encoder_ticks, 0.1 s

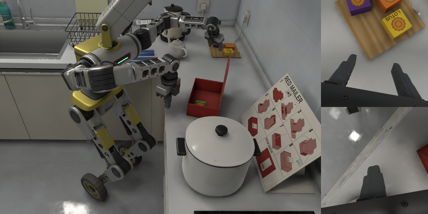R joints 120 18 -106 101 -64 80 -103, 388 -24 139, 0 0 -100, 0 100 0, 0. L joints 103 106 -95 95 -120 92 70, 268 682 89, 0 47 -88, 99 -11 -6, 66. Torso joints 297. Base. Camera 882 -796 896, -43 63 -64, 81 58 2
3408,2254,847,3198,1325,2960,874,0,3216,3249,969,3133,680,3096,2843,66,297,0,0,2048

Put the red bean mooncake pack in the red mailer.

3407,2254,846,3199,1324,2959,874,0,3224,3228,944,3017,644,3063,2860,66,299,0,0,2048
